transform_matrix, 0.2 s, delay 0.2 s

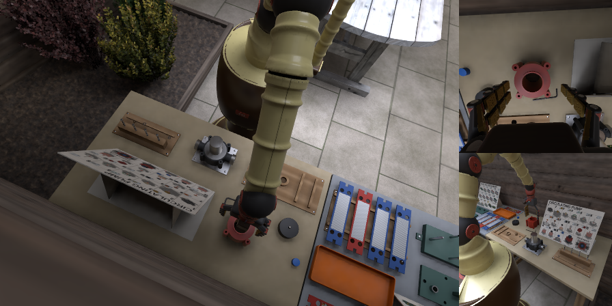R 643 166 902, 0 -1 -100, 0 -100 1, 114. Base. Camera 827 124 1756, -41 -9 -91, -39 92 8
matrix: 1.000 -0.004 -0.005 0.643 -0.004 -1.000 -0.011 0.166 -0.005 0.011 -1.000 0.902; gripper: 0.114
base: 0.000 0.000 0.000

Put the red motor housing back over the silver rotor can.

matrix: 1.000 -0.003 0.007 0.651 -0.003 -1.000 -0.004 0.172 0.007 0.004 -1.000 0.898
